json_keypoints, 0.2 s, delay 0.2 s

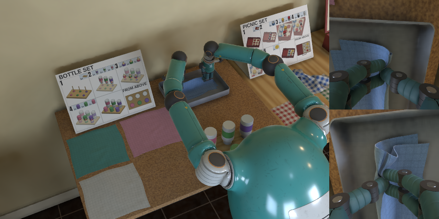R 720 -99 61, 25 -2 -97, -97 4 -26, 0, tips 0 -3 141, 12 7 144, -12 7 144. L 730 66 60, 26 -1 -97, 96 -6 26, 0, tips 0 3 141, 12 -6 144, -12 -6 144. Base. Camera -560 661 1405, 63 -26 -73, -43 -90 -6
{"right": {"points": [689.5, -97.2, 177.0, 729.8, -99.8, 63.5, 710.5, -99.0, 58.4], "thumb": [0.0, -2.9, 141.4], "index": [11.5, 6.5, 144.2], "middle": [-11.5, 7.1, 144.2]}, "left": {"points": [699.4, 67.6, 176.1, 740.0, 65.3, 62.7, 720.7, 66.4, 57.6], "thumb": [0.0, 3.4, 141.5], "index": [11.5, -6.3, 144.2], "middle": [-11.5, -6.0, 144.4]}, "base": [0.0, 0.0, 0.000]}

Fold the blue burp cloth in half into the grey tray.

{"right": {"points": [696.5, -97.3, 153.5, 745.5, -100.3, 43.6, 726.7, -99.4, 37.0], "thumb": [0.0, 18.8, 127.2], "index": [11.5, -13.5, 134.2], "middle": [-11.5, -12.0, 134.1]}, "left": {"points": [705.0, 66.6, 151.8, 755.1, 63.8, 42.3, 736.4, 65.0, 35.5], "thumb": [0.0, -18.4, 127.2], "index": [11.5, 12.4, 134.7], "middle": [-11.5, 13.6, 134.0]}}
